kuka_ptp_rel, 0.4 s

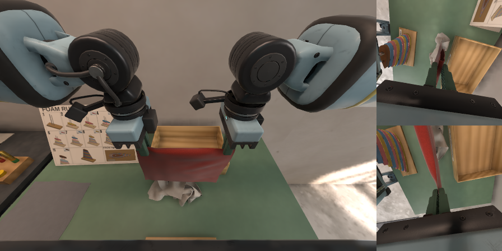R joints 128 33 -87 120 111 -94 -2, 356 -103 320, -1 0 -100, 100 1 -1, 2. L joints 138 34 -96 122 -65 86 -4, 356 110 324, 0 0 -100, 100 1 0, 12. Torso joints 464. Base. Head 0 43. Camera 160 -1 587, 73 0 -68, 0 -100 0

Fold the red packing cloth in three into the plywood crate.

R: PTP_REL {A1 -0.10, A2 0.36, A3 -0.01, A4 0.06, A5 -0.06, A6 0.01, A7 -0.29}
R: GRIP(3.6)
L: PTP_REL {A1 -0.04, A2 -0.41, A3 -0.03, A4 -0.33, A5 0.01, A6 0.02, A7 0.05}
L: GRIP(8.9)
SET_base({forward -0.1, left 0.0, turn_left 0.00})
